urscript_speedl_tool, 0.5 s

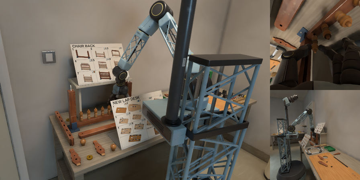R -72 600 1304, 4 94 34, -97 -4 23, 19, tips 0 -22 175, 30 95 176, 0 20 177, -30 94 176. Base. Camera 1469, 2 35 93, 100 -6 0

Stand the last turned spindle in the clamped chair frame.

speedl(in_tool([0.008, -0.002, 0.021, 0.00, 0.00, 0.00]), a=5)
rq_move(247)
set_thumb([0.000, 0.000, 0.000])
set_index([0.000, 0.000, 0.000])
set_middle([0.000, 0.000, 0.000])
set_ring([0.000, 0.000, 0.000])
set_base([0.000, 0.000, 0.000])
